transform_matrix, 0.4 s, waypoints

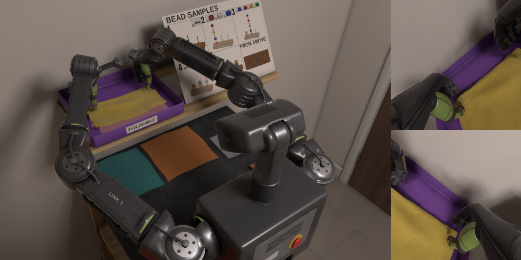R 670 -24 382, -1 5 -100, 100 8 -1, 30, tips 15 24 125, 21 69 125, 4 69 125, -12 70 122, -27 72 109. L 654 177 381, -1 -4 -100, -100 8 1, 30, tips 15 -24 125, 21 -69 126, 4 -70 125, -12 -70 122, -27 -72 109. Base. Camera -353 470 1119, 62 -44 -65, -56 -82 2
right matrix: -0.078 0.997 -0.014 0.670 0.996 0.078 0.046 -0.024 0.047 -0.010 -0.999 0.382; gripper: 0.030; thumb: 0.015 0.024 0.125; index: 0.021 0.069 0.125; middle: 0.004 0.069 0.125; ring: -0.012 0.070 0.122; little: -0.027 0.072 0.109
left matrix: -0.078 -0.997 -0.009 0.654 -0.996 0.079 -0.038 0.177 0.039 0.006 -0.999 0.381; gripper: 0.030; thumb: 0.015 -0.024 0.125; index: 0.021 -0.069 0.126; middle: 0.004 -0.070 0.125; ring: -0.012 -0.070 0.122; little: -0.027 -0.072 0.109
base: 0.000 0.000 0.000

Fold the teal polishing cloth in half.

right matrix: -0.107 0.994 0.038 0.656 0.994 0.106 0.025 -0.021 0.021 0.040 -0.999 0.412; gripper: 0.031; thumb: 0.015 0.024 0.124; middle: 0.004 0.070 0.125
left matrix: -0.102 -0.994 0.044 0.644 -0.995 0.102 -0.014 0.183 0.010 -0.045 -0.999 0.411; index: 0.021 -0.070 0.126
